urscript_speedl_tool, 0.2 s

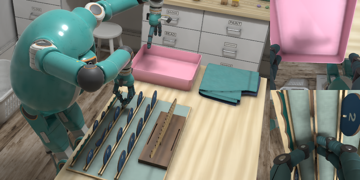R -11 1002 1378, 1 100 1, 95 0 -33, 1, tips 0 -8 146, 12 10 147, -12 10 147. L 128 873 1728, 1 100 0, -34 0 -94, 126, tips 0 75 145, 12 -74 147, -12 -74 147. Base. Camera 1062, 2 57 82, 100 -4 0

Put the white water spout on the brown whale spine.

speedl(in_tool([0.003, 0.005, -0.076, 0.00, 0.00, -0.04]), a=5) # right
rq_move(255) # right
set_thumb([0.000, 0.067, -0.041]) # right
set_index([0.000, -0.054, -0.030]) # right
set_middle([0.000, -0.054, -0.030]) # right
speedl(in_tool([0.000, 0.000, 0.000, 0.00, 0.00, 0.00]), a=5) # left
rq_move(0) # left
set_thumb([0.000, 0.000, 0.000]) # left
set_index([0.000, 0.000, 0.000]) # left
set_middle([0.000, 0.000, 0.000]) # left
set_base([0.000, 0.000, 0.00])
